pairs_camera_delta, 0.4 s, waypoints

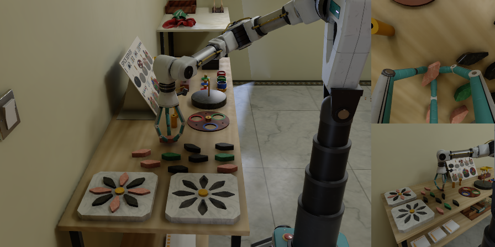R -62 54 1496, 2 88 47, 15 46 -87, 27, tips 0 -21 199, 17 11 198, -15 11 198. Camera 784, -2 -88 -47

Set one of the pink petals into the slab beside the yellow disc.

position x=+43 y=+10 z=-104 rotation rx=-0.2 ry=-24.6 rz=-14.2 grip=-15 thumb thumb_x=+0 thumb_y=+16 thumb_z=-5 index index_x=-15 index_y=-13 index_z=-6 middle middle_x=+14 middle_y=-13 middle_z=-6
